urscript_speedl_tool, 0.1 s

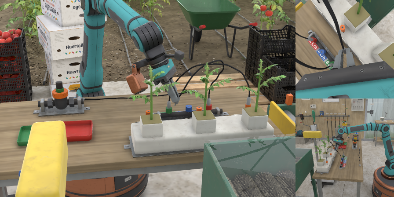R 89 578 1224, 41 89 -18, -33 -4 -94, 11. Camera 705, 0 43 90, 100 1 0

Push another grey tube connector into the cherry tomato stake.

speedl(in_tool([0.178, 0.037, 0.014, 0.10, 0.77, 0.05]), a=5)
rq_move(255)
